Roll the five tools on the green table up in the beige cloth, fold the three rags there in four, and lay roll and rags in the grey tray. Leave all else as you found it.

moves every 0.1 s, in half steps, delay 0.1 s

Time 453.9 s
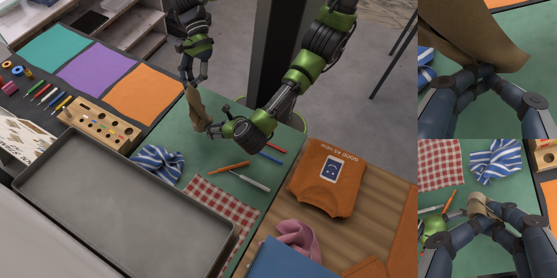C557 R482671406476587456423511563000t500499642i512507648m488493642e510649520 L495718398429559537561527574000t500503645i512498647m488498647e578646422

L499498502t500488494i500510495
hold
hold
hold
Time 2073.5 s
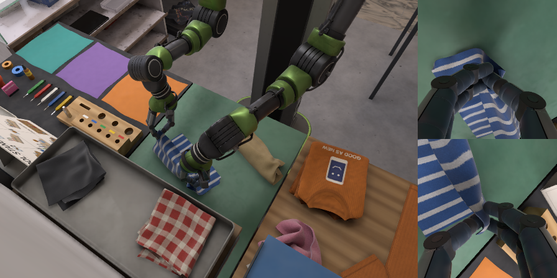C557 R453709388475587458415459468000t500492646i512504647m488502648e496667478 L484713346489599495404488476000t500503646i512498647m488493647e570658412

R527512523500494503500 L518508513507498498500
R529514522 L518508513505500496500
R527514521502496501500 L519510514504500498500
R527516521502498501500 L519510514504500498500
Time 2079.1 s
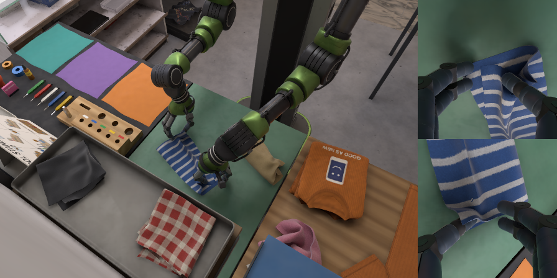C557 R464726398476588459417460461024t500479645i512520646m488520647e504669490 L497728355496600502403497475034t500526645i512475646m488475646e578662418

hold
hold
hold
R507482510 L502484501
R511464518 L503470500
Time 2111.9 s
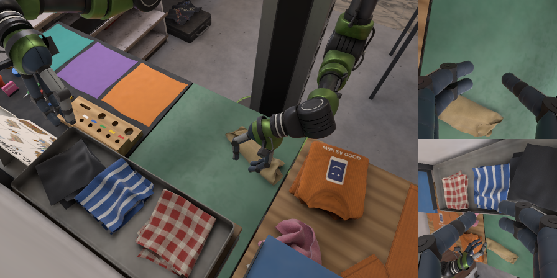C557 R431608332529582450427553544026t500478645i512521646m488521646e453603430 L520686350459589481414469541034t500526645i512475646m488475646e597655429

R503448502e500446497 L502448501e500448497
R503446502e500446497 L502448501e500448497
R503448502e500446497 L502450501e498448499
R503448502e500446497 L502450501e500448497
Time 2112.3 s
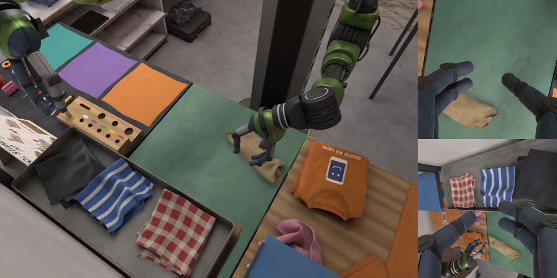C557 R431599332529582450427553544026t500478645i512521646m488521646e453594430 L520677350459589481414469541034t500526645i512475646m488475646e597646429

R503454502e500448500 L500454503e498448499
R502466504e502456501 L500466503e500454500
hold
hold
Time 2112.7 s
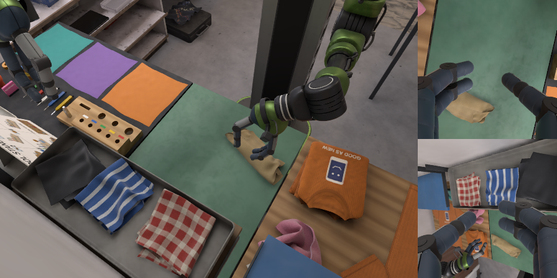C557 R431593332529582450427553544026t500478645i512521646m488521646e454588431 L520670350459589481414469541034t500526645i512475646m488475646e597640429

R502498501
hold
L503496500
hold
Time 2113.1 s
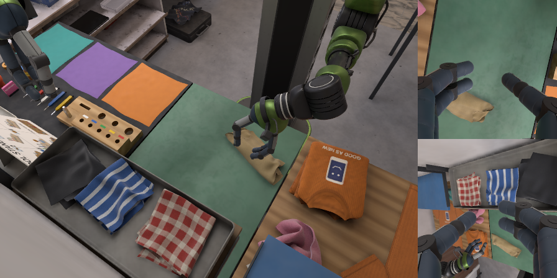C557 R431592332529582450427553544026t500478645i512521646m488521646e454587431 L520670350459589481414469541034t500526645i512475646m488475646e597638430

R507500508499500504500t500494500i500506500m500507500 L504500501498502499500t500506500i500493500m500493500
R514516518498498516500t500485500i500514500m500515500 L508506499494508495500t500515500i500485500m500485500
R524532528499494527500t500482500i500518500m500518500 L514514498488512489500
R531542536499492534500m500514500 L517520498486516485500i500490500
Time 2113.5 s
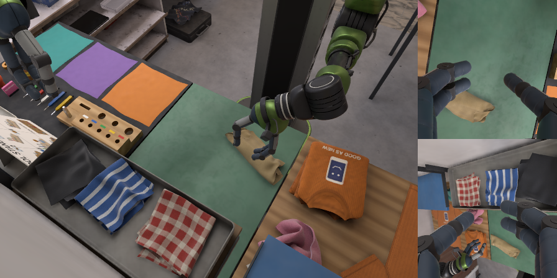C557 R432594334525583450425549544043t500469646i512529646m488529647e456591432 L521670350460590481415471544051t500535645i512467646m488467646e597638429

R534546538499492537500i500508500 L518522496485518484500
R535548537498492539500 L518520496485518484500
R537550538498492539500 L518520496485518484500
R537552538499492537500 L517520498485518484500
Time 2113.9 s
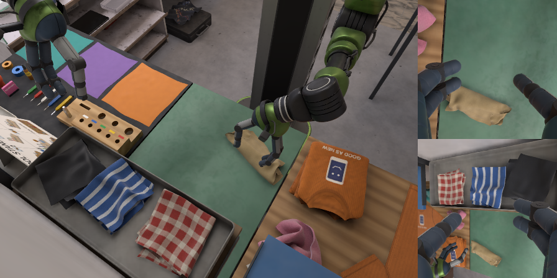C557 R437602340508586449414531540063t500459645i512540646m488539647e463603436 L524674349467591476418484554063t500541645i512460646m488461646e597638429

R538554539499492537500 L516522499486518485500
R538556539499492537500 L516520499486518485500
R540556540499492537500 L516520499485518484500
R541558541498492536500 L517520500485518484500
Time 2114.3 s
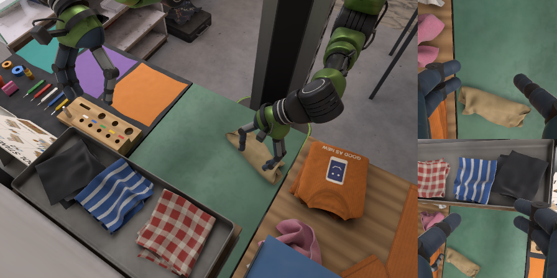C557 R442612346491585449407511535064t500459645i512540646m488540647e473615442 L527678348472592472423496564063t500541645i512460646m488460646e596638428

R543560540498492536500 L517520500485516484500
R541562541498492539500 L516522502485516484500
R543562540501492536500 L514520501486518485500
R543564543502488527500 L514522501489524484500
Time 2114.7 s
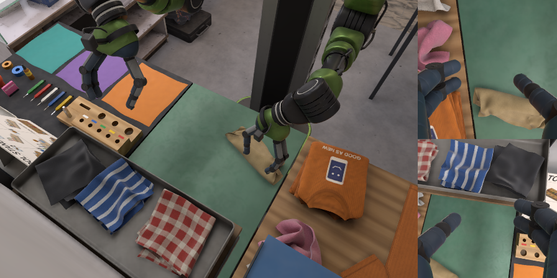C557 R448621352477581447405493531064t500459645i512540646m488540647e480623449 L529681348478591466429508570063t500541645i512460646m488460646e596638429

R544568541506484515500 L516520502491530486500
R545572544510482510500 L516520502492532487500
R547576543511482508500 L516520502492532487500
R549580545511482508500 L516520502492532487500
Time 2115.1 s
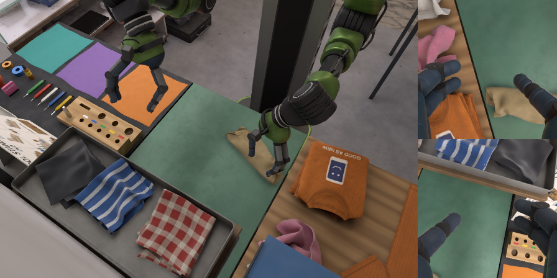C557 R456634360471580447405479521064t500459645i512540646m488540647e490631461 L532686348480591464445520581063t500541645i512460646m488460646e596638428

R552582544510484507500 L516520505492532487500
R555582544510482507500 L516518505491534488500
R556584545508482509500 L516520505492532487500
R555584544510482510500 L516520505492532487500
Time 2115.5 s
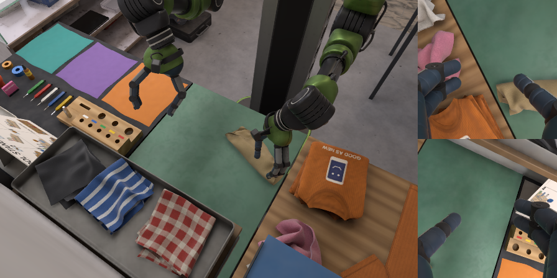C557 R465649367472581449404473510064t500459645i512540646m488540647e497635471 L535690348479591464464527589063t500541645i512460646m488460646e596638428

R557586543510482510500 L515520506492532487500
R556584542511482508500 L515520506492534487500
R557582543510482507500 L516520509492534487500
R556578542510482507500 L516520509492532487500
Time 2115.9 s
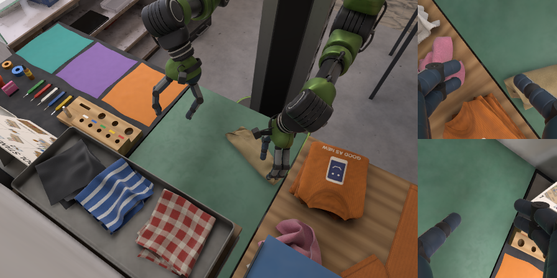C557 R475664374473583451405468498064t500459645i512540646m488540647e502638480 L537693349479591464484534593063t500541645i512460646m488460646e595638428

R555574544510482507500 L516520509492532487500
R554570541510482510500 L513520510492532487500
R553566540511484508500 L513520510491534488500
R552562537512484507500 L513520510494534491500
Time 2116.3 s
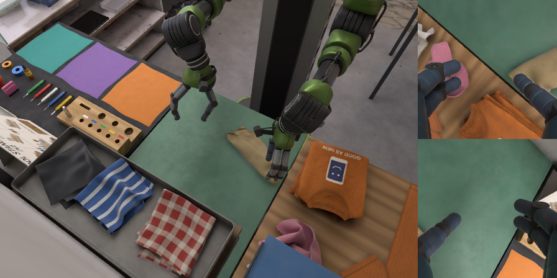C557 R484677381473584453408463486064t500459645i512540646m488540647e505639488 L540697350479591463505538592063t500541645i512460646m488460646e595638428

R551560536512484504500 L516518509498536493500
R551556536512486504500 L516518509501538496500
R551556536512486504500 L514518511500538497500
R551552536512486504500 L514520511500538497500
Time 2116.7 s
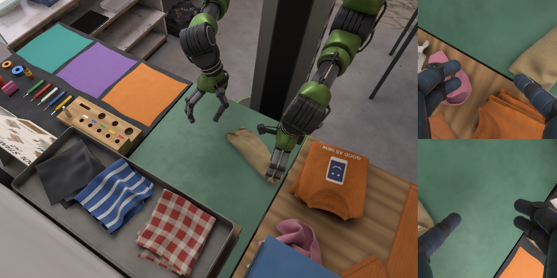C557 R493688387475587457411462475064t500459645i512540646m488540647e507639493 L542701351475591467527539588063t500541645i512460646m488460646e596638429

R551552536512486504500 L513520512500538497500
R549550535514486505500 L513520512501538496500
R549548532514486505500 L513520512501538496500
R550548530514486505500 L513518512501538496500
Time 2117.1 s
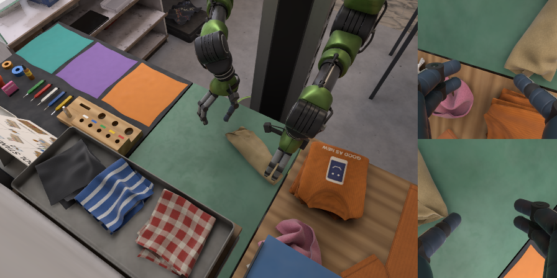C557 R502697393475589461415461465064t500459645i512540646m488540647e507640495 L544704353469591474547539579063t500541645i512460646m488460646e596638429

R550546530512486504500 L515518514500538497500
R549544532512486504500 L514518515500538497500
R549540532513486502500 L514518515500538497500
R547538531513486502500 L514518515501540496500
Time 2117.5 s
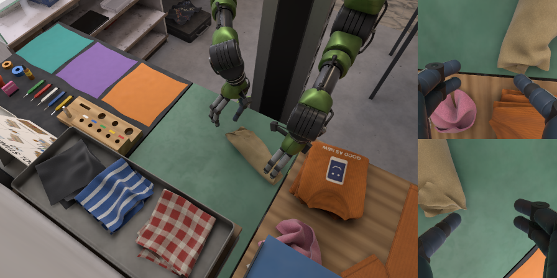C557 R510705398476591466420462455064t500459645i512540646m488540647e507640495 L546708356466592481565538566063t500541645i512460646m488460646e596638429

R543534525512486504500 L512518514502536497500
R530522517 L507512510501524498500
hold
hold
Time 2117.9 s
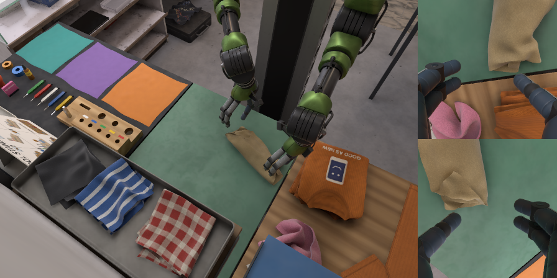C557 R517710402476592470424463447064t500459645i512540646m488540647e508640495 L548711358464593489576536554063t500541645i512460646m488460646e596638429

R500498503501500498500
hold
hold
hold
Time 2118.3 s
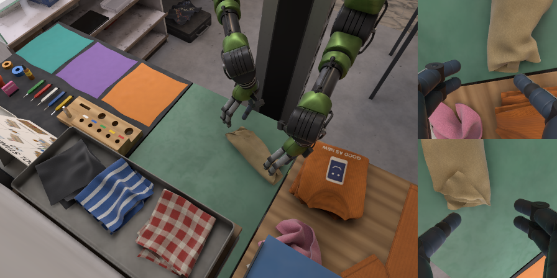C557 R517711403476593471424464446064t500459645i512540646m488540647e508640494 L548711358464593489577536553063t500541645i512460646m488460646e596638429

hold
R499500502
L499498502
hold
R500500500
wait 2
R502510497502502494500t500502500i500498500m500498500 L500510503504496495500t500498500i500502500m500502500
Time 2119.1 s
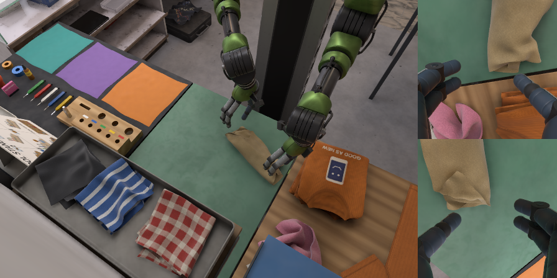C557 R517711402476593471424464446064t500459645i512540646m488540647e508640494 L548711358464593489577536553063t500541645i512460646m488460646e596638429

R506520492506502489500t500505500i500495500m500495500 L500522503507494490500t500490500i500510500m500510500
R507528490508502483500 L499530502511492488500t500488500i500512500m500512500
R507530490509502482500t500505500i500495500m500495500 L499530502511492488500t500488500i500512500m500512500
R508528493509504482500t500501500i500499500m500499500 L499528502511490488500t500496500i500503500m500503500
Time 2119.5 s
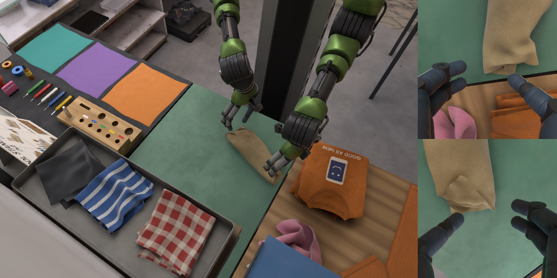C557 R518714401482595474421471446056t500463645i512536646m488536647e508639491 L548715358469595492576530557046t500532645i512469647m488469646e594638426

R504526495509504484500t500507499i500495499m500495499 L500524503511490488500t500498500i500502500m500502500
R503524500508504486500t500502500i500498500m500498500 L500522503510492487500t500496499i500503499m500503499
R500522500507504488500t500508498i500494499m500494499 L500520503508494489500t500490498i500508499m500507499
R500520503506504489500t500499501i500500501m500500501 L499520502507494490500t500498500i500502500m500501500
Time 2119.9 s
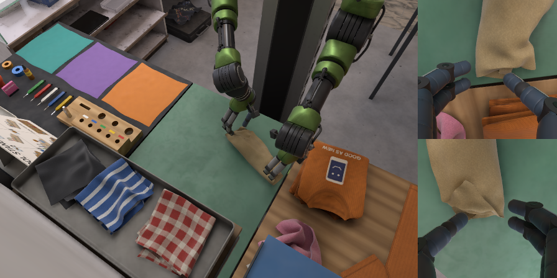C557 R519720400492598480417482447047t500468645i512532646m488532646e508639485 L548720358477597497575520563033t500525645i512475646m488474646e590636419

R500518500504504491500 L500518500509494492500t500494499i500505500m500505500
R500518500504504491500 L500518500509494492500t500504501i500498501m500498501
R499516502504504491500m500501500 L500516500507494490500
R499516502506502492500 L499514502506496492500
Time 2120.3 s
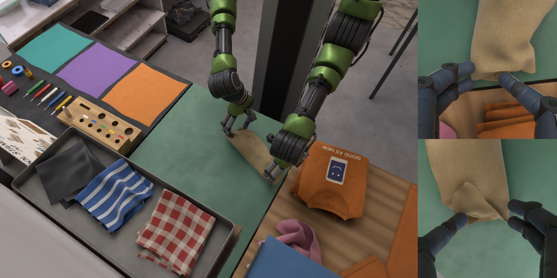C557 R519723400497599483415489449049t500467646i512533647m488532647e507639482 L548723358482598501573512567031t500524645i512476647m488476646e587633414

R499514502505500494500 L500514503m500499500
R499514502504500495500 L500514503504500495500
R500514503502500494500 L500514503
R502512501 L500510500504500495500
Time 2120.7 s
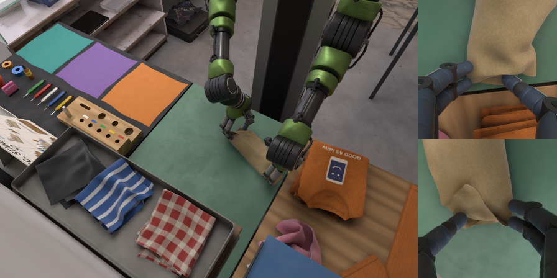C557 R519726400500599486415493449049t500467646i512533647m488533647e507638480 L548726358486599504573508568034t500526645i512475647m488475646e584632411

R502512501502500497500 L500510500
R500510500 L502510501
R499510502501500498500 L500510503
R500510503 L500508503
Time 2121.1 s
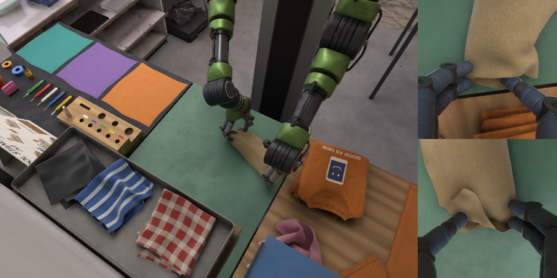C557 R519728400502599487414495449049t500467646i512533647m488533647e507638478 L548728358487599505573506568034t500526645i512475647m488475646e582630408

R500508503 L500508503
R500508503 L499506502
L500506503
R500506503t500499500
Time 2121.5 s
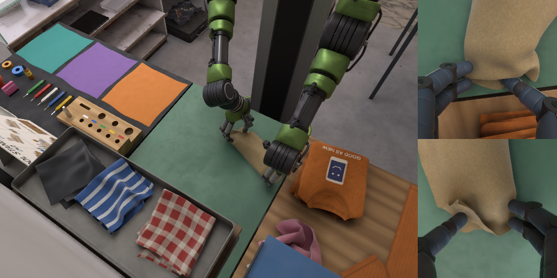C557 R519729400503599487414495448048t500467646i512533647m488532647e506638477 L548729358487599505573506568034t500526645i512475647m488475646e582630407

Lt500501501
hold
Rt500498500 L500504500500500500500
hold
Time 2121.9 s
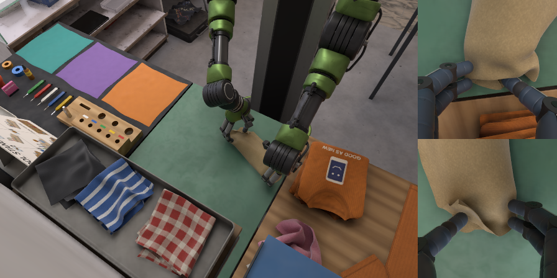C557 R519729400503599487414496448048t500467645i512533647m488532647e506638477 L548729358487599505573506568034t500526645i512475647m488475646e582629407

Lt500502501
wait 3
Rt500498501 L500504503
hold
Rt500504501i500495500m500495500 Lt500496500i500505500m500504500
Lt500495500
